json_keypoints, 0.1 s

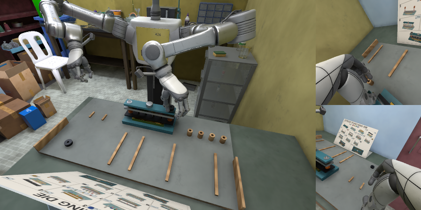R 552 -192 152, 0 34 -94, 98 17 6, 16, tips 16 28 122, 17 74 124, 7 47 80, -11 44 71. L 640 243 127, 0 0 -100, -37 -93 0, 35, tips 15 -26 134, 25 -77 135, 7 -78 135, -11 -43 71. Base. Camera 1084 298 517, -75 -20 -63, -27 96 2
{"right": {"points": [552.7, -233.5, 264.5, 534.5, -195.3, 150.7, 570.4, -189.3, 152.9], "thumb": [15.9, 27.9, 122.3], "index": [17.3, 74.0, 123.9], "middle": [7.0, 46.9, 79.7], "ring": [-10.7, 43.6, 71.1]}, "left": {"points": [640.3, 242.5, 246.6, 629.8, 217.0, 126.6, 650.1, 268.5, 126.7], "thumb": [14.5, -25.9, 133.9], "index": [25.5, -77.3, 135.3], "middle": [7.0, -77.6, 135.3], "ring": [-10.7, -43.3, 71.2]}, "base": [0.0, 0.0, 0.000]}

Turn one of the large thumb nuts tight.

{"right": {"points": [552.1, -233.4, 264.8, 534.1, -195.2, 151.0, 570.0, -189.2, 153.2], "index": [17.3, 74.0, 123.8], "middle": [7.0, 47.0, 79.9], "ring": [-10.7, 43.6, 71.2]}, "left": {"points": [627.3, 235.9, 247.1, 615.7, 207.4, 127.0, 638.5, 265.1, 127.1], "thumb": [13.8, -19.7, 134.6], "middle": [7.0, -77.4, 135.3], "ring": [-10.7, -43.4, 70.5]}, "base": [0.1, -0.1, 0.000]}
